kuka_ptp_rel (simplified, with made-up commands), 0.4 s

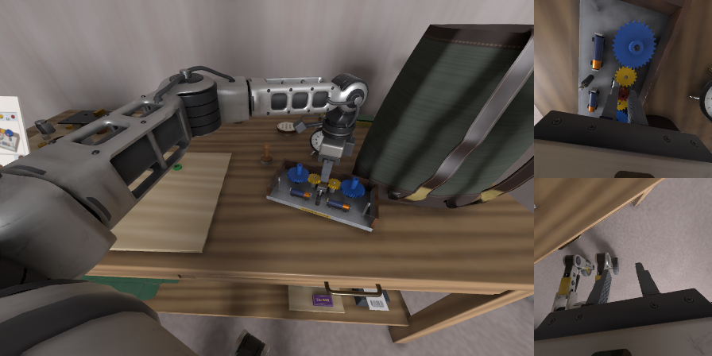R joints 129 73 -109 124 109 -98 42, 329 -290 946, 0 0 -100, 16 -99 0, 44. L joints 93 17 -93 68 -86 89 -35, 536 76 845, 0 -1 -100, 100 7 0, 17. Torso joints 291. Base. Head 27 41. Camera 115 38 1172, 67 34 -66, 45 -89 0

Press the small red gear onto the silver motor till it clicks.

R: GRIP(44.1)
L: PTP_REL {A1 -0.47, A2 0.02, A3 -0.20, A4 0.00, A5 -0.29, A6 -0.48, A7 -0.03}
L: GRIP(0.2)
